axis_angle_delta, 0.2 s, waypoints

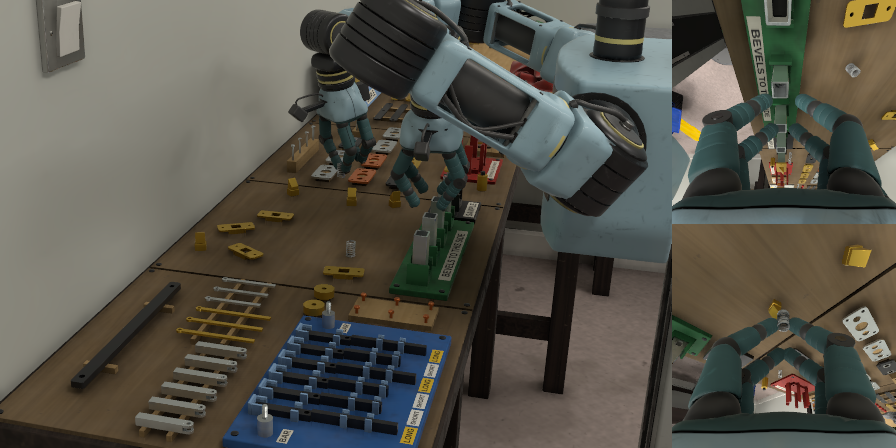R 453 -213 76, -15 -16 -98, 72 -69 1, 8, tips 19 -12 130, 19 12 132, -19 6 129, -19 -6 129. L 284 -3 107, 0 -22 -97, 100 0 0, 23, tips 19 19 131, 19 -20 131, -19 -14 130, -19 14 130. Base. Camera 90 1297 573, 23 -90 -37, -97 -26 2

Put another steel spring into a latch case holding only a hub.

right position: -5.0 2.6 2.6; rotation: 0.01 0.01 1.00 17.3; gripper: 0.0; thumb: 0.0 1.2 -0.5; index: 0.0 -1.9 -0.9; middle: 0.0 -1.0 -0.6; ring: 0.0 1.1 -0.5
left position: 3.7 -0.1 0.8; gripper: 2.3; thumb: 0.0 0.1 0.0; index: 0.0 0.1 0.0; middle: 0.0 -0.5 0.1; ring: 0.0 0.5 0.1
base: 0.0 0.0 0.0
